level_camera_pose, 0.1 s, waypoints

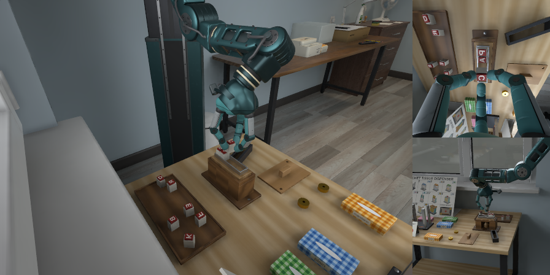R 62 328 492, -6 99 -9, 99 7 11, 21, tips 0 -20 152, 18 10 152, -14 8 150. Base. Camera 470, -1 53 85, 100 2 0
R516582373494599491599507511021t500500500i500500500m500500500 B500500500

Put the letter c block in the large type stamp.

R516582373493600495599507511006t500503499i495498498
